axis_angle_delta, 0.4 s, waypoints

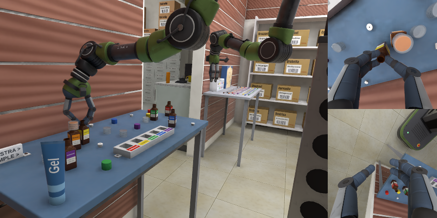R 501 -375 998, -5 5 -100, -70 71 7, 33, tips 0 -25 146, 12 24 146, -12 24 146. L 560 410 873, -2 -8 -100, 31 95 -8, 8, tips 0 13 144, 12 -13 146, -12 -11 146. Base. Camera -155 765 1091, 66 -72 -22, -73 -68 4

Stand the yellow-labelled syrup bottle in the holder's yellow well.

right position: 0.0 0.0 0.0; gripper: 3.3; thumb: 0.0 0.0 0.0; index: 0.0 0.0 0.0; middle: 0.0 0.0 0.0
left position: -1.5 -1.3 1.7; gripper: 0.0; thumb: 0.0 -1.9 -0.9; index: 0.0 1.8 -0.7; middle: 0.0 1.5 -0.6
base: 0.0 0.0 0.0
